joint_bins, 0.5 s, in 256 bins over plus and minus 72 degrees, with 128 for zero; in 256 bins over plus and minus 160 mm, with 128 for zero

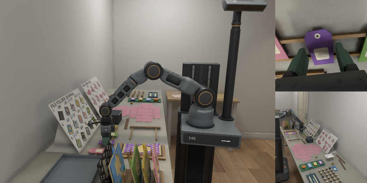R joints 77 56 80 0 44 1, 177 -523 25, 0 1 -100, -98 -20 0, 61. Torso joints 576. Base. Camera 1277 -139 581, -96 -18 -22, -19 98 1

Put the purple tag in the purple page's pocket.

128 129 128 128 128 128 111 128 128 128 128
